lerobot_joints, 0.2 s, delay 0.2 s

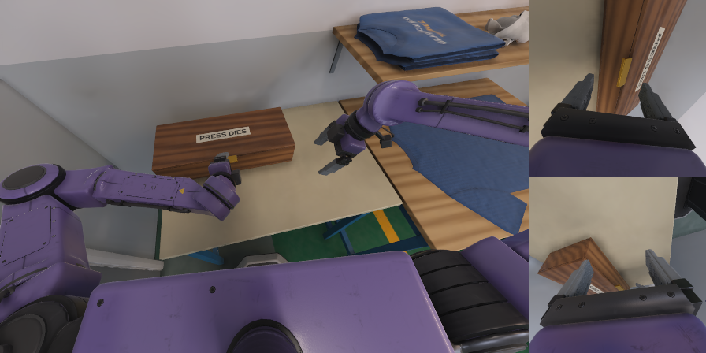R joints 158 64 26 128 -40 -67 -24, 413 -207 180, 10 35 -93, -99 10 -7, 94. L joints 81 40 85 142 -107 -124 57, 424 82 135, 75 3 -66, 65 9 75, 81. Torso joints 699. Base. Head -6 60. Camera 116 -7 608, 49 -5 -87, -10 -100 0
{"right_j1.pos": 157.7, "right_j2.pos": 63.9, "right_j3.pos": 25.9, "right_j4.pos": 128.4, "right_j5.pos": -40.0, "right_j6.pos": -67.4, "right_j7.pos": -24.5, "right_grip.pos": 100, "left_j1.pos": 81.3, "left_j2.pos": 40.0, "left_j3.pos": 85.1, "left_j4.pos": 141.6, "left_j5.pos": -107.2, "left_j6.pos": -123.8, "left_j7.pos": 57.0, "left_grip.pos": 86, "t1.pos": 698.7, "forward.pos": 0.0, "left.pos": 0.0, "turn_left.pos": 0.0, "pan.pos": -5.6, "tilt.pos": 60.2}

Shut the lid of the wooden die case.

{"right_j1.pos": 157.7, "right_j2.pos": 63.9, "right_j3.pos": 25.9, "right_j4.pos": 128.4, "right_j5.pos": -40.0, "right_j6.pos": -67.4, "right_j7.pos": -24.5, "right_grip.pos": 100, "left_j1.pos": 85.1, "left_j2.pos": 41.5, "left_j3.pos": 94.1, "left_j4.pos": 143.1, "left_j5.pos": -83.7, "left_j6.pos": -122.6, "left_j7.pos": 56.4, "left_grip.pos": 98, "t1.pos": 699.0, "forward.pos": 0.0, "left.pos": 0.0, "turn_left.pos": 0.0, "pan.pos": -5.7, "tilt.pos": 60.2}
